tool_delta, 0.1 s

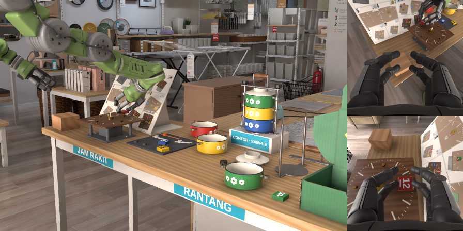R -217 347 1731, -57 63 54, 69 0 72, 25, tips 18 -21 146, 18 20 147, -18 23 147, -18 -23 147. L -532 264 1782, 78 62 13, 17 0 -99, 21, tips 18 18 147, 18 -18 147, -18 -18 147, -18 18 147. Base. Camera 462, 0 22 98, 100 0 0

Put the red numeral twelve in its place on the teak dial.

R500501500500500500500t500500501i500501500m500487496r500513496 L500499501500500500501t500500499i500500499m500500499r500500500 B500500500
